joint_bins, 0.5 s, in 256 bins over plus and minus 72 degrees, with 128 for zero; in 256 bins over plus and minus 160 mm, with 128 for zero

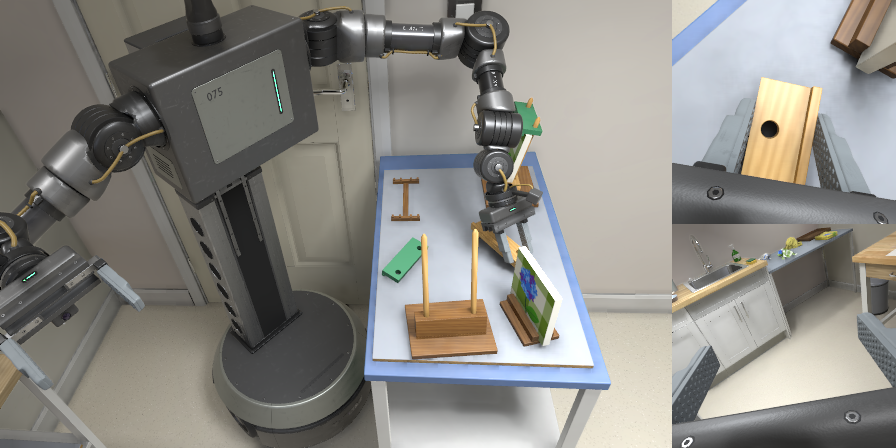R joints 1 67 46 137 -64 -22 -69, 487 -472 460, 98 12 -14, 11 -99 -6, 110. L joints 82 50 -113 99 -33 -24 -68, 604 316 54, 51 -16 -85, -29 -96 0, 45. Torso joints 750. Camera 954 -467 894, -59 46 -66, 69 71 -11

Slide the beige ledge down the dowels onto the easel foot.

128 128 128 128 128 128 128 255 128 115 131 132 102 105 183 82 127
